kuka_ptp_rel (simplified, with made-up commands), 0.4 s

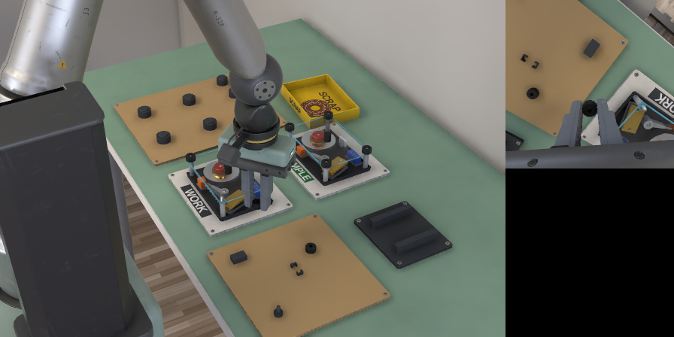R joints 72 20 -15 137 13 24 -48, 66 -338 885, 0 0 -100, 77 64 0, 17. Torso joints 529. Base. Camera -770 95 1657, 71 -36 -60, -46 -89 -2

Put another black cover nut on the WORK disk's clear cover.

PTP_REL {A1 1.24, A2 2.29, A3 12.81, A4 -5.70, A5 -11.27, A6 2.63, A7 -28.52}
GRIP(8.8)
